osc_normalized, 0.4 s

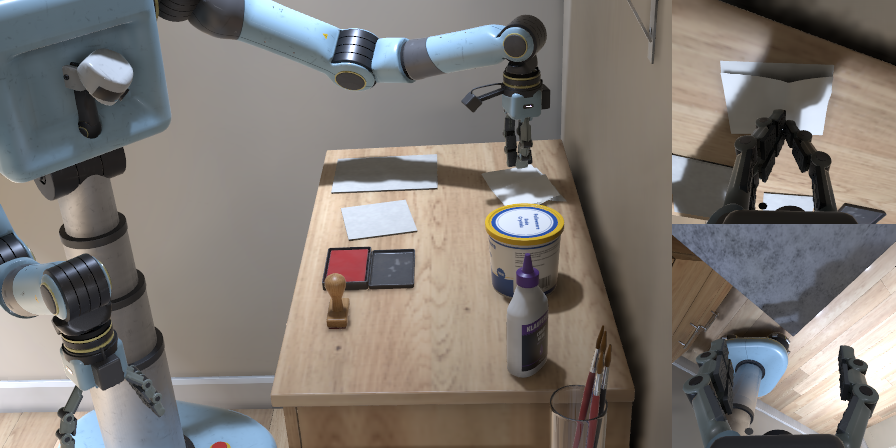R 513 -241 -14, -2 0 -100, 0 -100 0, 104. L 487 615 60, -1 0 -100, 87 -50 -1, 0. Camera 1514 -591 807, -70 53 -47, 64 76 -9

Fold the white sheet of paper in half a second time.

[0.000, 0.000, 0.000, 0.000, 0.000, 0.000, -1.00, -0.018, 0.009, -0.091, 0.000, -0.001, 0.036, 0.23]
